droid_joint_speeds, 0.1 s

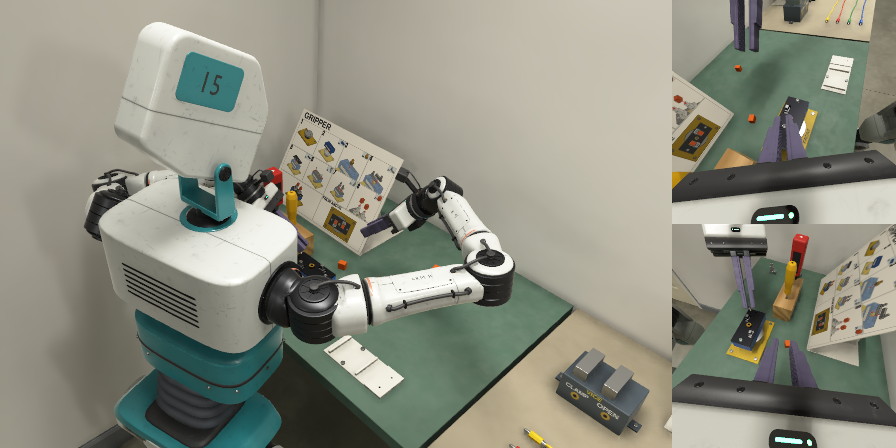R joints 98 50 -100 91 -49 57 -57, 522 -106 190, 7 70 -71, 100 -9 0, 21. L joints 53 50 -56 119 -95 60 -18, 430 40 135, 16 -70 -69, -97 -23 1, 8. Torso joints 402. Base. Camera -569 -616 1068, 71 39 -59, 51 -86 4

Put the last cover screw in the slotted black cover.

[0.00, 0.00, 0.00, 0.00, 0.00, 0.00, -0.01, 0.84, -0.11, 0.06, -0.01, -0.13, 0.05, -0.08, -0.23, 1.00, 0.000, 0.000, 0.000, 0.00]
